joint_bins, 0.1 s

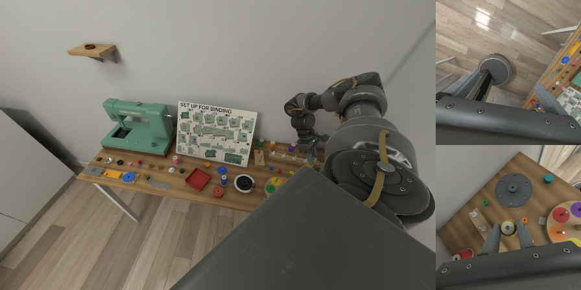R joints 84 76 -126 72 -84 5 79, 196 -706 122, -57 -7 -82, -11 99 -1, 31. L joints 152 40 -123 130 -69 41 -134, 380 280 481, 0 0 -100, 78 -62 0, 110. Torso joints 804. Base. Camera 112 -50 740, 53 -43 -73, -63 -78 0

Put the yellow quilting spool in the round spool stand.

132 125 126 139 128 137 151 48 128 128 128 127 128 129 127 255 127 128 128 128
